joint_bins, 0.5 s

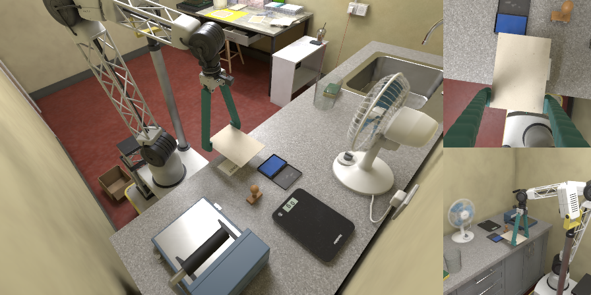R joints -25 -14 121 2 73 24, 396 174 75, -1 3 -100, 2 -100 -3, 147. Torso joints 181. Camera 996 -294 781, -56 42 -72, 68 73 -9

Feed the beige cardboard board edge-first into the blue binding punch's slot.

179 120 134 128 130 79 193 128
